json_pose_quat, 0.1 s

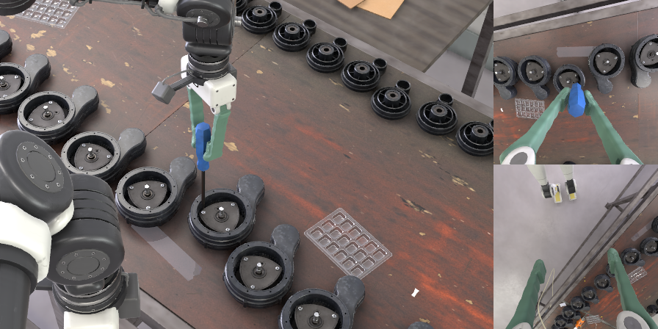R 425 86 405, 0 0 -100, 0 100 0, 124. L 578 578 192, -3 -13 -99, -45 89 -10, 23. Camera 503 -343 1241, 10 64 -77, 99 -12 3
{"right": {"position": [0.425, 0.086, 0.405], "rotation": [0.001, 0.001, 1.000, 0.001], "gripper": 0.124}, "left": {"position": [0.578, 0.578, 0.192], "rotation": [0.031, 0.229, -0.971, 0.061], "gripper": 0.023}}

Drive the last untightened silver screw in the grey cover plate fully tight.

{"left": {"position": [0.576, 0.580, 0.192], "rotation": [0.046, 0.432, -0.899, 0.055], "gripper": 0.000}}
